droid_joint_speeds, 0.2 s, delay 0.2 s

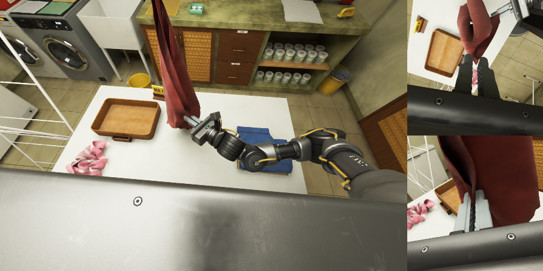R joints 49 20 -105 119 41 -40 -146, 442 95 335, 61 78 -18, 79 -62 0, 4. L joints 152 3 -136 81 -66 67 -105, 510 142 702, 0 0 -100, -98 -18 0, 9. Torso joints 939. Base. Head 5 62. Camera 115 6 816, 47 4 -88, 9 -100 0

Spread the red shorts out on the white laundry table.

[0.00, 0.00, 0.00, 0.00, 0.00, 0.00, 0.00, 0.95, 0.00, 0.00, 0.00, 0.00, 0.00, 0.00, 0.00, 0.95, 0.000, 0.000, 0.000, 0.00, 0.00, 0.00]
